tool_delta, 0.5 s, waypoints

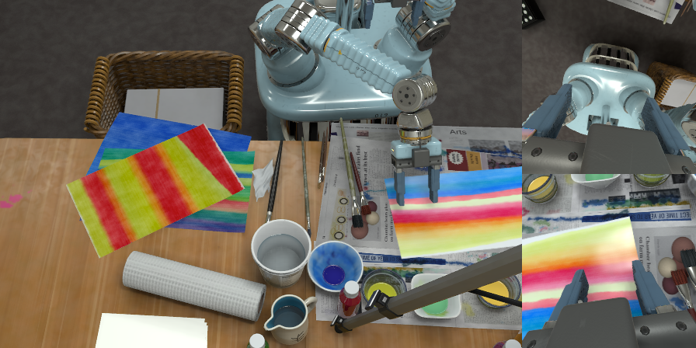R 291 1289 759, 6 75 -66, -100 0 -9, 60. L 254 1136 1126, 0 100 0, -100 0 -5, 94. Camera 1346, -3 84 54, 100 3 0

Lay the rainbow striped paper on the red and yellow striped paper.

R488499543500505500500
